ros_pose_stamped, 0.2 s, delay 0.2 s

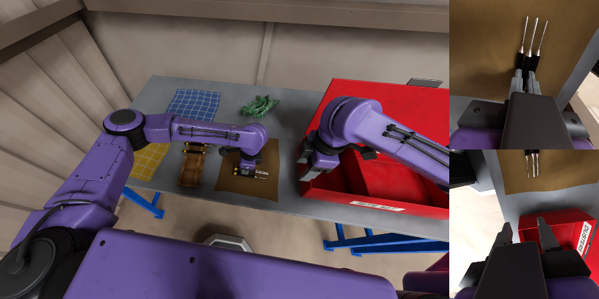R 373 -190 172, 0 0 -100, 100 2 0, 50. L 420 -26 26, 0 0 -100, -100 3 0, 12. Base. Head 9 56. Camera 120 11 600, 55 8 -83, 15 -99 0
right_pose: {position: {x: 0.3733, y: -0.1900, z: 0.1715}, orientation: {x: -0.701, y: -0.713, z: -0.002, w: 0.000}}
right_gripper: {position: 0.0501}
left_pose: {position: {x: 0.4197, y: -0.0261, z: 0.0260}, orientation: {x: -0.695, y: 0.719, z: 0.000, w: 0.002}}
left_gripper: {position: 0.0116}
base: {forward: 0.0000, left: 0.0000, turn_left: 0.000}
head: {pan: 0.151, tilt: 0.978}

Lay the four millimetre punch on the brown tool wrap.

right_pose: {position: {x: 0.3732, y: -0.1901, z: 0.1715}, orientation: {x: -0.701, y: -0.713, z: -0.002, w: 0.000}}
right_gripper: {position: 0.0496}
left_pose: {position: {x: 0.4199, y: -0.0263, z: 0.0278}, orientation: {x: -0.695, y: 0.719, z: 0.000, w: 0.002}}
left_gripper: {position: 0.0266}
base: {forward: 0.0000, left: 0.0000, turn_left: -0.001}
head: {pan: 0.151, tilt: 0.976}
